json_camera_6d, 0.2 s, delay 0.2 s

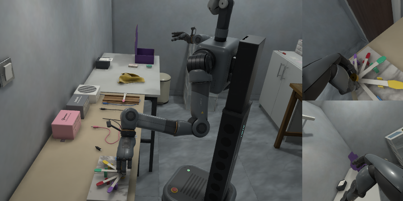R 165 -469 1846, -97 12 21, 11 -54 83, 96, tips 17 -13 122, 29 106 123, 6 107 125, -18 107 121. L -122 286 1054, -5 88 46, 2 -46 89, 23, tips 17 -25 124, 25 -65 125, 6 -64 126, -13 -40 66. Camera 818, 5 -88 -46
{"right": {"position": [0.165, -0.469, 1.846], "rotation": [-0.215, -0.833, -0.510, 0.112, -0.540, 0.834], "gripper": 0.096, "thumb": [0.017, -0.013, 0.122], "index": [0.029, 0.106, 0.123], "middle": [0.006, 0.107, 0.125], "ring": [-0.018, 0.107, 0.121]}, "left": {"position": [-0.122, 0.286, 1.054], "rotation": [-0.998, -0.058, -0.008, 0.019, -0.462, 0.887], "gripper": 0.023, "thumb": [0.017, -0.025, 0.124], "index": [0.025, -0.065, 0.125], "middle": [0.006, -0.064, 0.126], "ring": [-0.013, -0.040, 0.066]}}

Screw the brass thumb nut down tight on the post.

{"right": {"position": [0.166, -0.469, 1.846], "rotation": [-0.215, -0.833, -0.510, 0.112, -0.540, 0.834], "gripper": 0.096, "thumb": [0.017, -0.013, 0.122], "index": [0.029, 0.106, 0.124], "middle": [0.006, 0.107, 0.125], "ring": [-0.018, 0.107, 0.121]}, "left": {"position": [-0.122, 0.285, 1.056], "rotation": [-0.986, -0.120, 0.116, 0.158, -0.450, 0.879], "gripper": 0.005, "thumb": [0.018, -0.042, 0.120], "index": [0.025, -0.059, 0.123], "middle": [0.006, -0.057, 0.122], "ring": [-0.013, -0.040, 0.063]}}
